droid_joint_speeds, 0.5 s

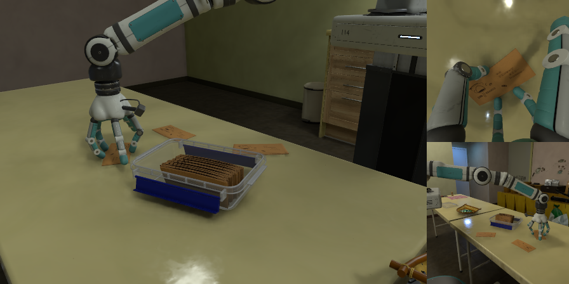R joints 17 87 29 0 64 2, 768 -209 16, 1 0 -100, 95 -33 0, 64, tips 0 -39 147, 112 -37 129, 23 33 147, -24 33 147, -113 -37 129. Torso joints 712. Camera 876 628 357, -39 -84 -38, -90 43 -3

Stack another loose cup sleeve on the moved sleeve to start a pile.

[0.00, 0.00, 0.00, 0.00, 0.00, 0.00, 0.71, 0.000, 0.002, -0.004, -0.015, 0.006, 0.013, 0.000, 0.000, -0.003, 0.000, 0.001, -0.003, 0.016, 0.004, 0.013, 0.000]
